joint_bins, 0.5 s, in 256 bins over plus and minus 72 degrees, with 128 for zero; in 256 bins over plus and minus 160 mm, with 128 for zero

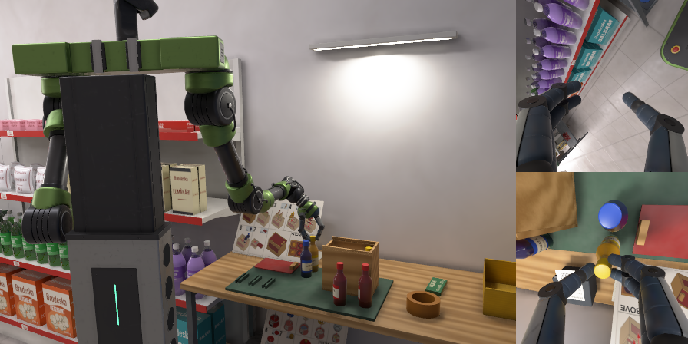R joints 23 24 68 -50 -85 -97, 542 -538 919, -4 -17 -98, 26 95 -18, 17, tips 0 -17 146, 12 17 147, -12 17 147. L joints 9 -43 142 0 -106 0, 256 247 968, 54 8 -84, -83 -12 -55, 59, tips 0 39 145, 12 -38 146, -12 -38 146. Torso joints 736. Base. Camera -1181 -481 1487, 98 10 -16, 9 -100 -3

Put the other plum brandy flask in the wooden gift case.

128 128 131 128 126 126 0 128 138 123 128 121 124 128 121 125 128 128 128 128 128 128 121 128 128 128 128 128 128 128 128 128 128 128 128 128
